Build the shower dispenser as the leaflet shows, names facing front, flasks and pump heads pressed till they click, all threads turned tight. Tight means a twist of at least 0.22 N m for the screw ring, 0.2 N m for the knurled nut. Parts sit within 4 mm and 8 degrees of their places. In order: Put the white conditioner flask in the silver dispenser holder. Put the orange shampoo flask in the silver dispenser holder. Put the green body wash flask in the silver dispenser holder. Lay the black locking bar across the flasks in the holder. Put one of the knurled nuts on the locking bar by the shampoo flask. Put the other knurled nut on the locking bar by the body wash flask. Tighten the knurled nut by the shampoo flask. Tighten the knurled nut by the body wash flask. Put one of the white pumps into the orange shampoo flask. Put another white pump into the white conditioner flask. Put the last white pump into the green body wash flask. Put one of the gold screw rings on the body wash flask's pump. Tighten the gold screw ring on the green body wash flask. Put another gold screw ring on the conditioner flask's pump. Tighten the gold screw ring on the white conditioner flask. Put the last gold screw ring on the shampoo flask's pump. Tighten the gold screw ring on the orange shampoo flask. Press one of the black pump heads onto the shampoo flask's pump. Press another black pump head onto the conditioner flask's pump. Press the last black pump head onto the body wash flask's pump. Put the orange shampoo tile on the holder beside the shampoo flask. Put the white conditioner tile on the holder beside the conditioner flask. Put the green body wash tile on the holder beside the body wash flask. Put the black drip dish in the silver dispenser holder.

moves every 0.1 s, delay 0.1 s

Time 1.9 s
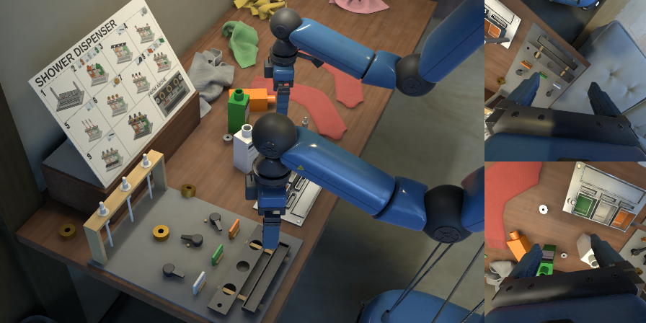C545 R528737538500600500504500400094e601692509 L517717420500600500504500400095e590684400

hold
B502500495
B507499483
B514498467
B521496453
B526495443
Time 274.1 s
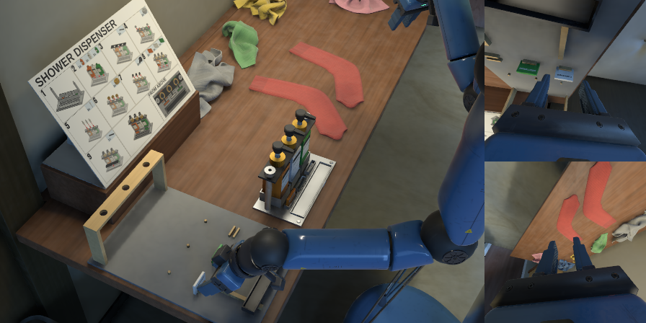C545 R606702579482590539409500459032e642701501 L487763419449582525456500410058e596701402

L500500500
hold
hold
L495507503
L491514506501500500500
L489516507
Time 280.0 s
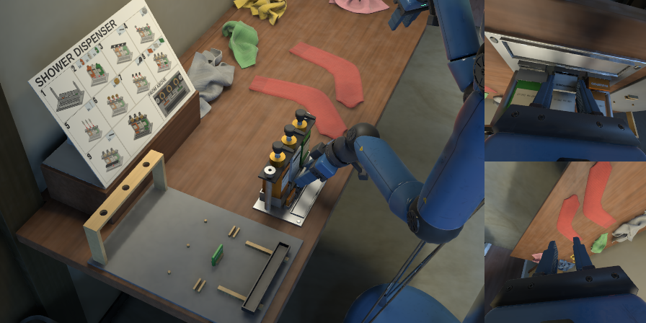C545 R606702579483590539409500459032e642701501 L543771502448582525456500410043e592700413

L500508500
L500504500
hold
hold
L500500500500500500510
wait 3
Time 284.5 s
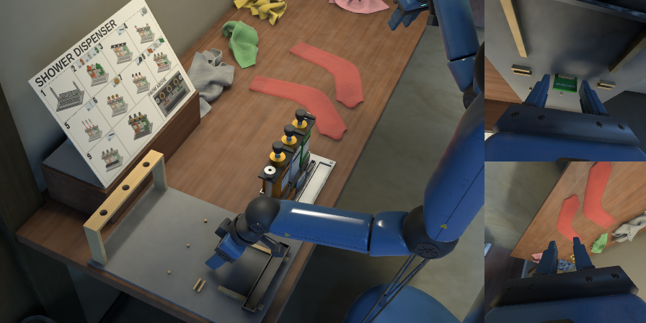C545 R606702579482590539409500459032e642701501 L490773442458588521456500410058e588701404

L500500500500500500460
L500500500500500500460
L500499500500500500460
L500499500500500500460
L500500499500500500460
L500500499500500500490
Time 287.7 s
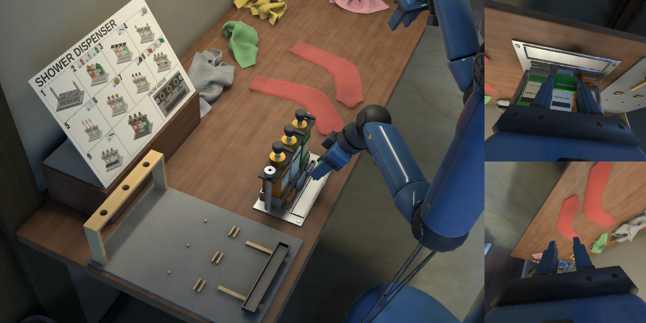C545 R606702579483590539409500459032e642701501 L551759504457588520456500410043e592700417

L498513534
L498515519
L499514508
L500508502
hold
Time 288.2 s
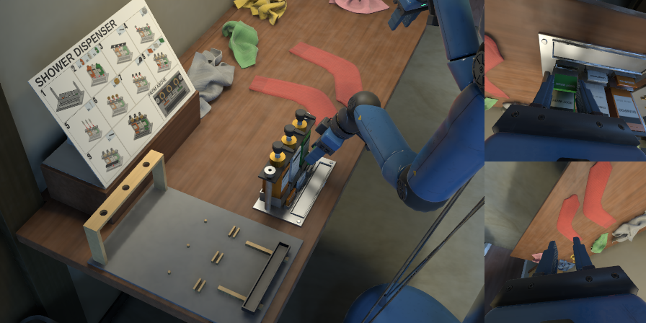C545 R606702579483590539409500459032e642701501 L550766518458588521456500410043e590697429

hold
hold
hold
L500506499
L500511498
L500511499
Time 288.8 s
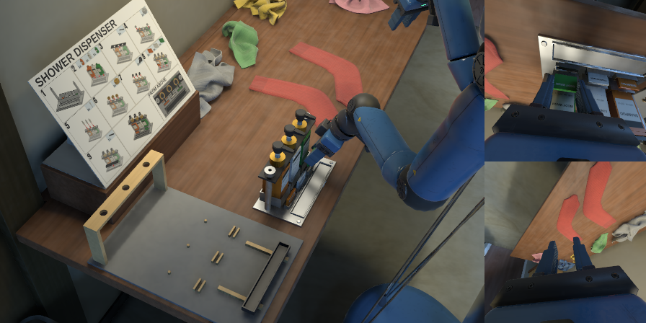C545 R606702579483590539409500459032e642701501 L550768517458588521456500410043e590697429

L500510500
L500509500
L500508500
hold
L500501500
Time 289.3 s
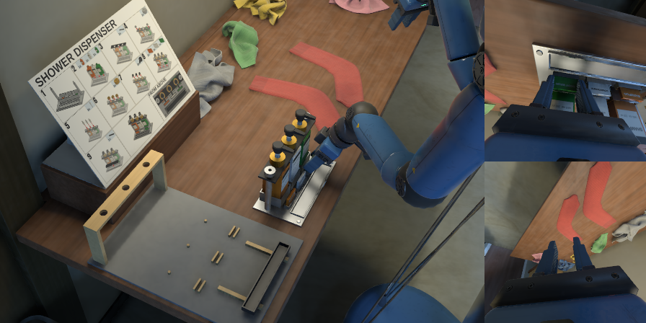C545 R606702579483590539409500459032e642701501 L550773517458588521456500410043e590697430

hold
hold
L500500500499500500510
hold
L500500499500500500500
hold
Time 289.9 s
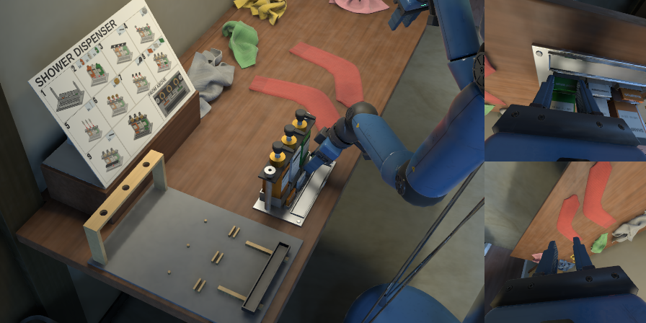C545 R606702579482590539409500459032e642701501 L550773517458588520456500410043e590696430

hold
L500500500
hold
hold
hold
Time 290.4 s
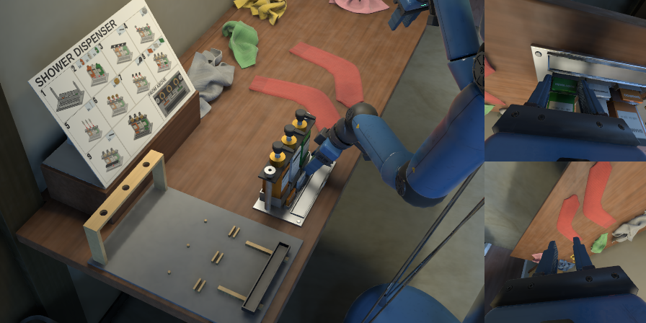C545 R606702579483590539409500459032e642701501 L550773517458588520456500410053e590697430

hold
L501498500
L505488498
L510477494500499500500
L510466487499495498500
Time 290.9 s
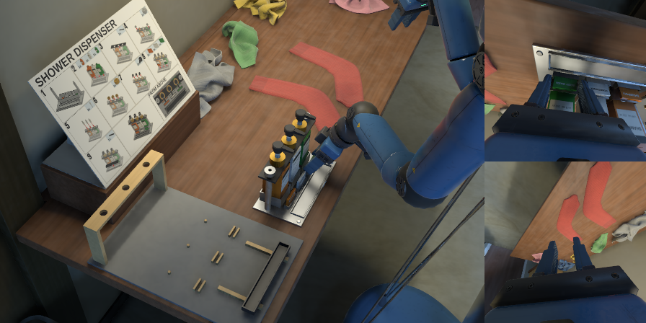C545 R606702579483590539409500459032e642701501 L552769516458588520456500410053e591697427

L507461478498489496464
L497467464498480493500
L486478450497473489500
L480487443497471488500
L478492441498470488500
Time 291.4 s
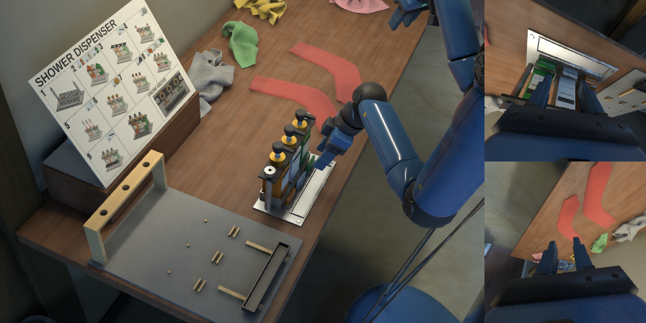C545 R606702579482590539409500459032e642701501 L551753498466594505488501401043e591700416

L479493442500469488500
L479493443502469488500
L479493444503470488500
L479493445504470489500
L478495445505469489500
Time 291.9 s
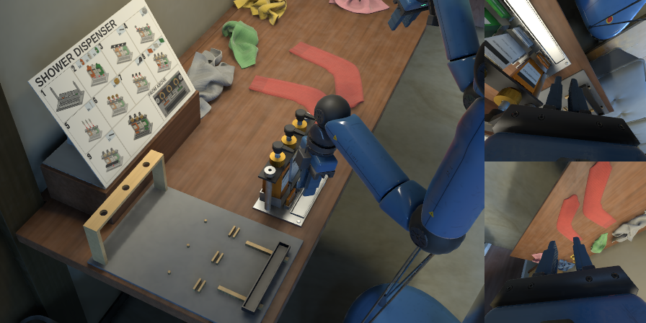C545 R606702579482590539409500459032e642701501 L540749466490599496544501410017e594701404

L478498446506469490500
L480505451507471492500
L483514458507474493500
L487523470506479495500
L491528482505485497500
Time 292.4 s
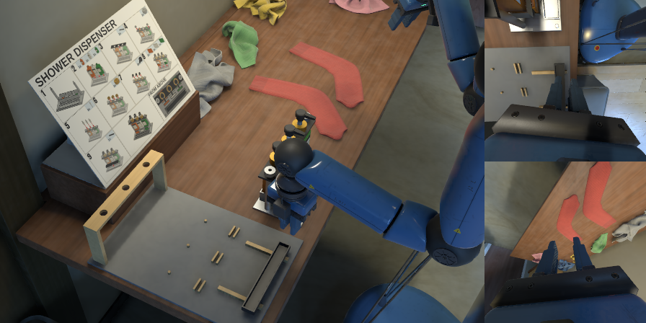C545 R606702579482590539409500459032e642701501 L530752440506599509584500445017e598701401

L495526490503491499500
L498519496501495500500
L500510499
L500503500500499500500
hold
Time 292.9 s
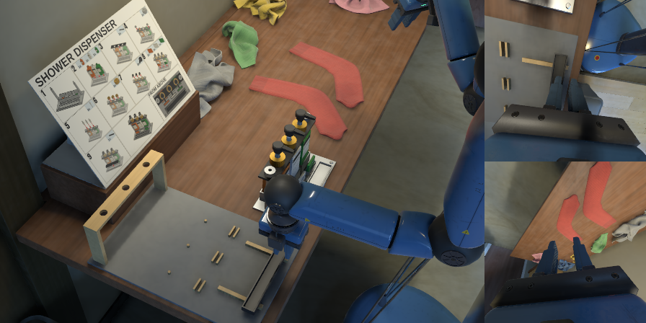C545 R606702579483590539409500459032e642701501 L528762436507599514590500456017e599701401

hold
hold
L499508501
L499517503
L500520503
L500519503
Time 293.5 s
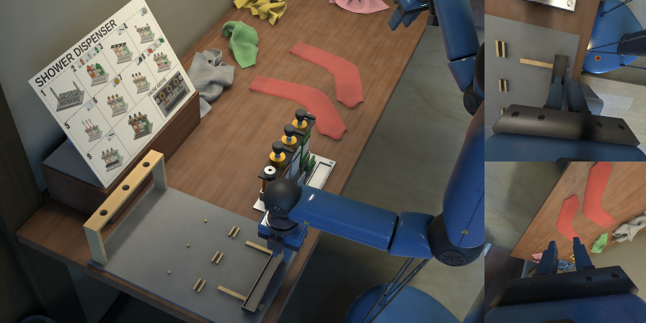C545 R606702579482590539409500459032e642701501 L528767437507599514590500456017e598701401

L501516502
L501511501
L501505501
hold
hold
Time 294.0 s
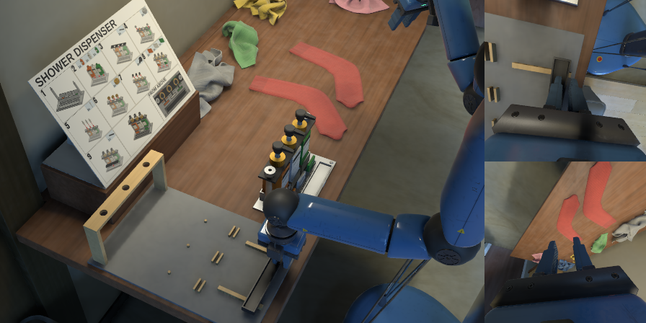C545 R606702579483590539409500459032e642701501 L528773438507599514590500456017e597701401

L500500499500500500483
hold
hold
hold
hold
hold
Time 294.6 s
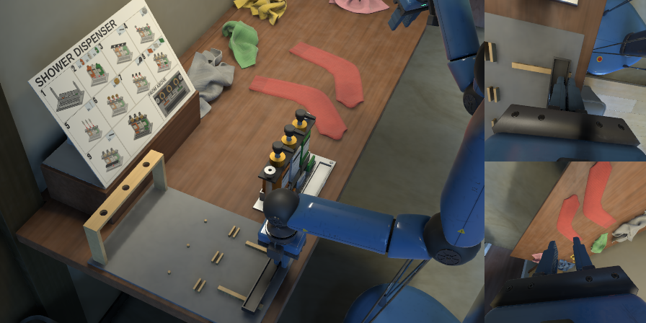C545 R606702579483590539409500459032e642701501 L528773438507599514590500456003e597701401

hold
hold
L500486500
L503473501
L517467506
L532467511
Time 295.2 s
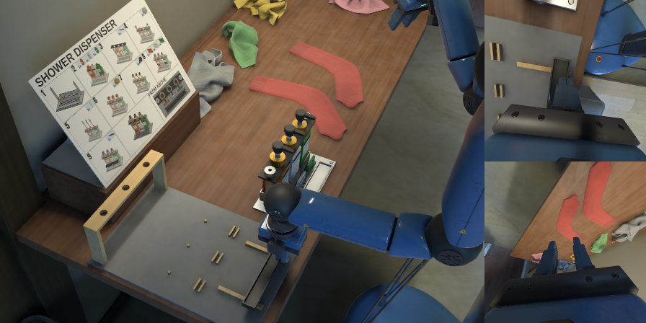C545 R606702579483590539409500459032e642701501 L529766439507599514590500456002e601701400

L544479516
L551493520
L551501526500500499500
L547503532
L540505539
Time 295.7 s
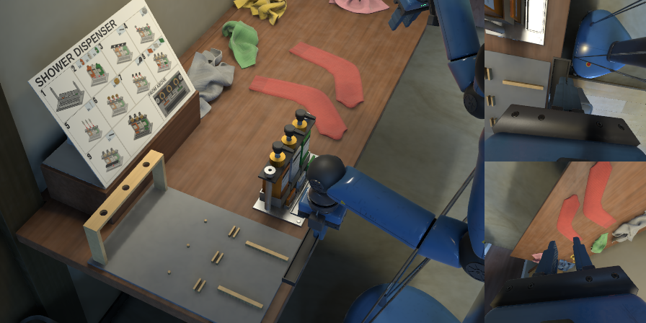C545 R607702579482590539409500459032e642701501 L554759450507599513590500456002e609699388

L533507544
L524509551
L515510555
L506510557
L499510557
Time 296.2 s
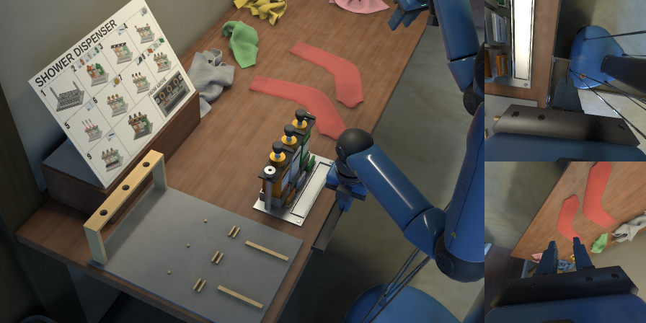C545 R606702579483590539409500459032e642701501 L567763477507599513590499456002e596701399

L492510555
L488509551500501500500
L488508543
L489506534
L491504524
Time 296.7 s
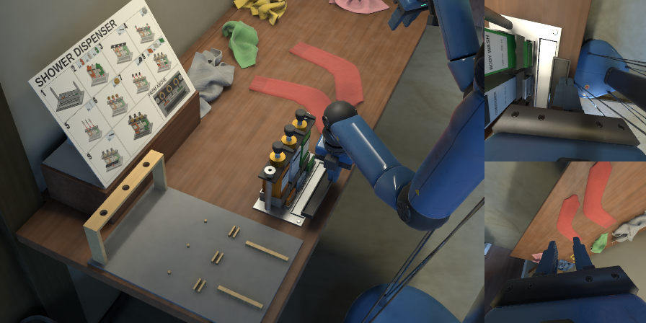C545 R606702579483590539409500459032e642701501 L562769504508599513590499455002e586698424

L494502516
L497501507
hold
hold
hold
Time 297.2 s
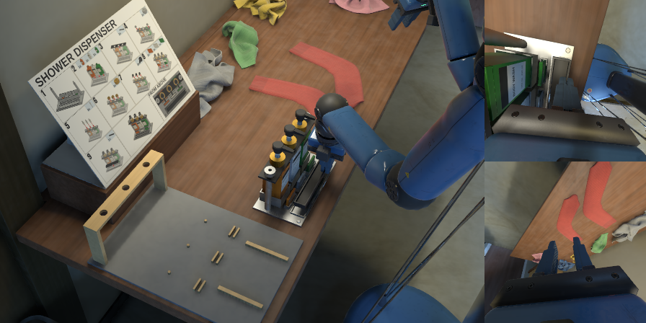C545 R606702579483590539409500459032e642701501 L560770510507599514590499456002e585697429

hold
L499507499
L498514498501500501500
L498514498
L499511498
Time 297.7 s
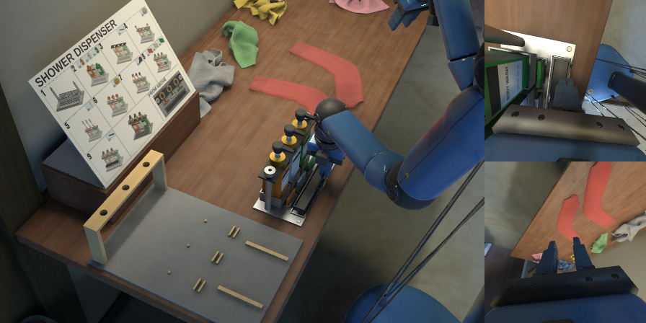C545 R606702579483590539409500459032e642701501 L559774509507599514590500456002e584697429

L500506500
hold
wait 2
L500502500500500500511
hold
hold
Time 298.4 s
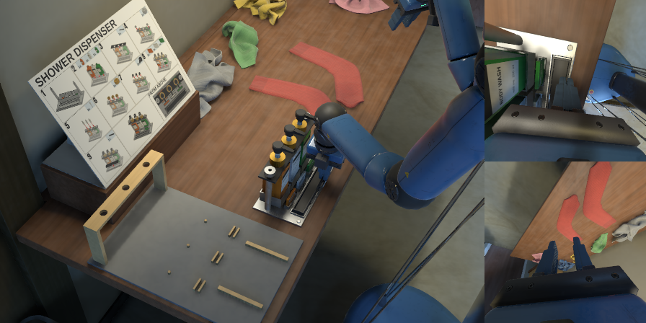C545 R606702579482590539409500459032e642701501 L559776509506599514590501456002e584696429

hold
hold
hold
hold
hold
L501488497
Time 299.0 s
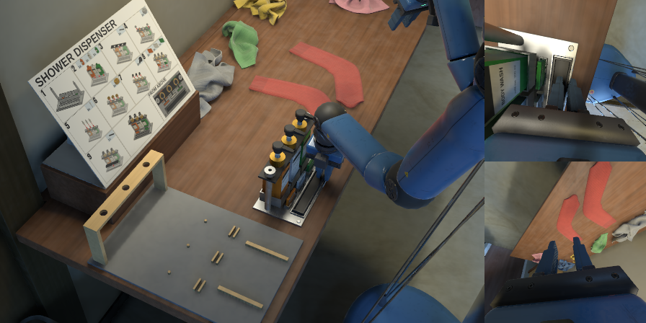C545 R606702579483590539409500459032e642701501 L559776509506599514590501456013e584696429

L501474492499500499540
L508472478496502498540
L518477463494504496540
L524474459494505496540
L524466464495505498540
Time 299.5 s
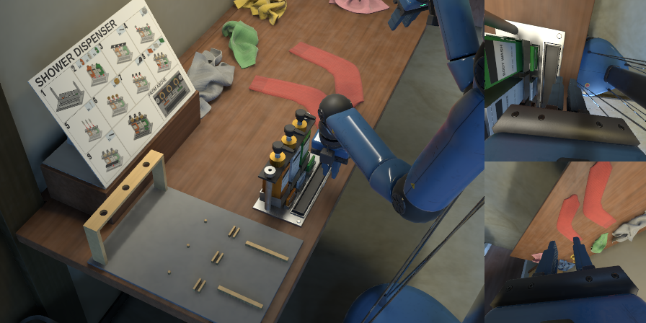C545 R606702579483590539409500459032e642701501 L564763498510599508588495452013e589700417

L517456480499503500540
L510447497503501501540
L505443508506500502540
L503442513508499503540
L503441513510498504540
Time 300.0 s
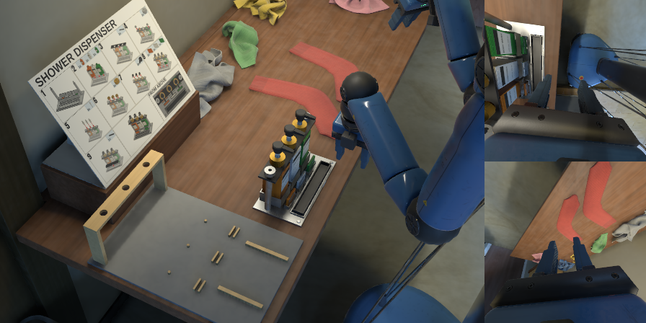C545 R606702579482590539409500459032e642701501 L571737493508599513586499449057e591700413

L503441512511497504530
L504441510514496504500
L504440509518496504500
L505439507521496504500
L502442506520496503500
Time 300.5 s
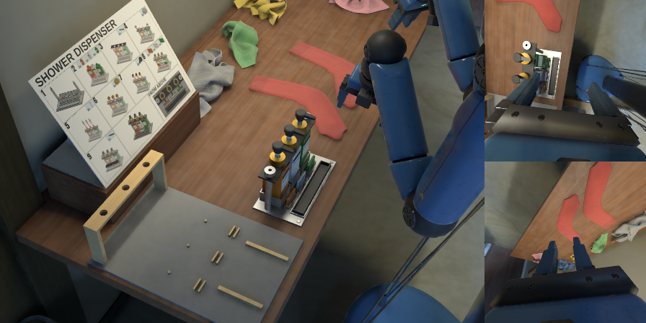C545 R606702579482590539409500459032e642701501 L573704498498592539589520458095e591700415

L488458510514496502500
L473477516506497501500
L467495517499499500500
L470507515495500499500
L478509511495500499500
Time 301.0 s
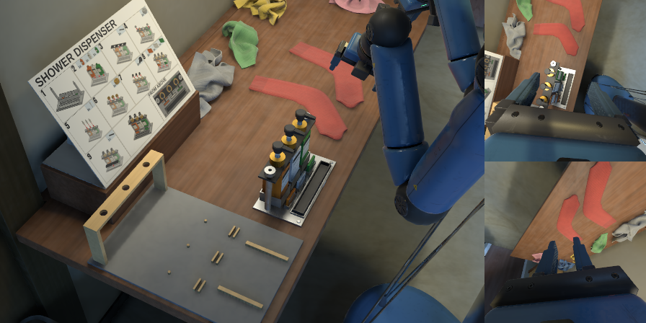C545 R606702579482590539409500459032e642701501 L562690505494585552590527465095e585698425

L486505507
L493502502499500500500
hold
hold
hold
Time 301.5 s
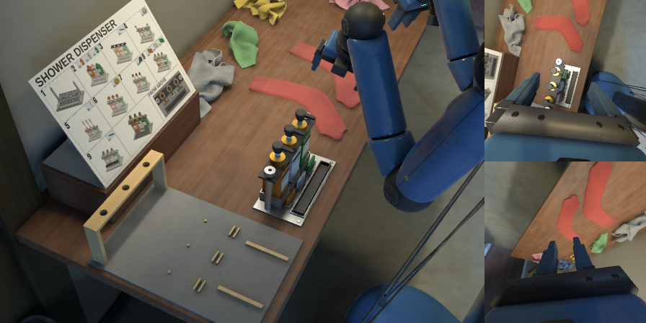C545 R606702579482590539409500459032e642701501 L556692507495587548590525464095e583697427

R500500500500500500540 L500500501
R500500500500500500540
R500500500500500500540
R500500500500500500540
R500499500500500500540
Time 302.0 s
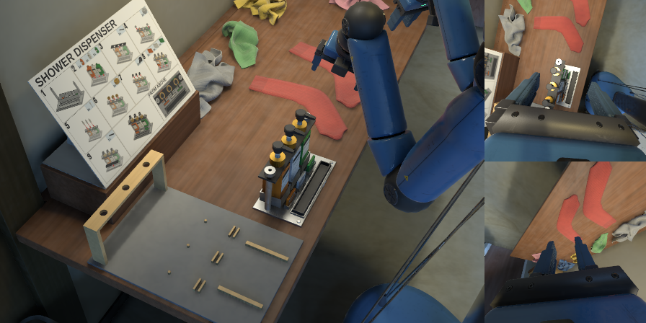C545 R606702579483590539409500459052e642701501 L556692507495587548590525464095e583697427

R500499500500500500535
R500500500
hold
hold
hold
